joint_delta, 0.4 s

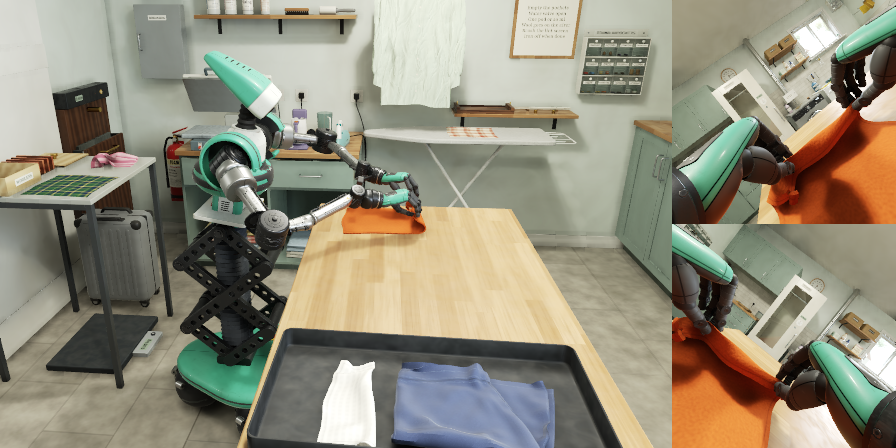R joints 56 44 -56 106 1 -39 60, 653 -93 215, 64 19 -75, 71 23 66, 1, tips 17 41 123, 20 58 126, 4 56 126, -13 51 121, -28 53 109. L joints 84 44 -90 105 -3 -44 88, 651 57 216, 63 -19 -75, -72 22 -66, 2, tips 14 -35 126, 20 -53 126, 2 -51 128, -12 -47 121, -28 -49 109. Torso joints 219. Base. Camera 605 -1904 879, -11 92 -37, 99 12 0

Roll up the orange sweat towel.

R498500500499498501500499t500512495i500491497m501495497r500500501 L492502504501479501509498t503476492i500514495m502510495r500500500l500499500 B500500500
